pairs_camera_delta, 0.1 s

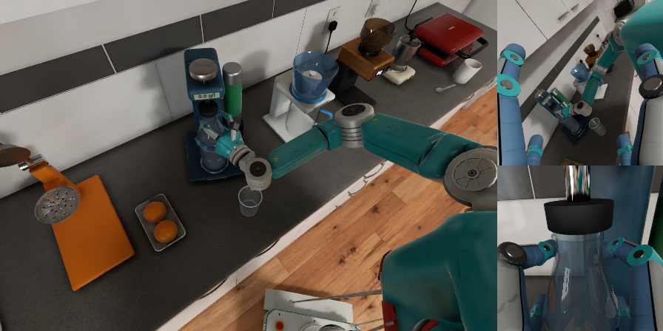R -111 -121 717, -64 -67 37, 47 4 88, 86, tips 0 -36 122, 32 0 122, 0 63 124, -59 0 124. L 35 237 105, 41 -72 56, 91 26 -32, 126, tips 0 73 123, 73 0 123, 0 -73 123, -73 0 123. Camera 772, 5 -53 -85

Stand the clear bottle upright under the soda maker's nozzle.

R: position x=-2 y=-4 z=+4 grip=-15 thumb thumb_x=+0 thumb_y=+23 thumb_z=-8 index index_x=-35 index_y=+0 index_z=-16 middle middle_x=+5 middle_y=-42 middle_z=-1 ring ring_x=+41 ring_y=-1 ring_z=-4 | L: position x=+0 y=+0 z=+0 rotation rx=+0.0 ry=-0.1 rz=+0.0
